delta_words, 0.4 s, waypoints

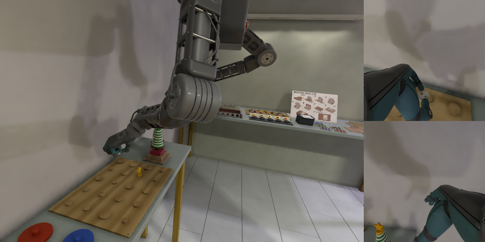R -29 214 1154, -44 79 -42, -86 -24 45, 96, tips 15 -12 123, 21 106 124, 4 106 125, -13 107 122. L -250 398 739, -14 94 31, 90 -1 43, 11, tips 17 -29 106, 17 -65 108, 7 -45 63, -10 -43 56. Base. Camera 479, 2 30 95, 100 -7 0

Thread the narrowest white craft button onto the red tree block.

R right 0 L right 75 up 73 away 51 ccw 7 tipright 1 close 11t501492497i502507497m500500500r500500500 B500500500
